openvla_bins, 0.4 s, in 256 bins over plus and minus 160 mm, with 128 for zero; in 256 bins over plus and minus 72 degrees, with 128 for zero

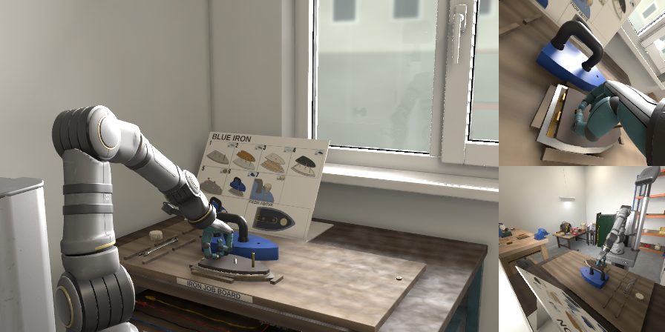R -71 218 1271, -1 98 19, 79 -11 61, 2, tips 14 28 90, 16 46 92, 6 38 53. Base. Camera 498, -1 -98 -19

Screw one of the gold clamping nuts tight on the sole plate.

127 128 126 129 208 143 0 128 128 128 128 128 128 128 128 128 128 128 128
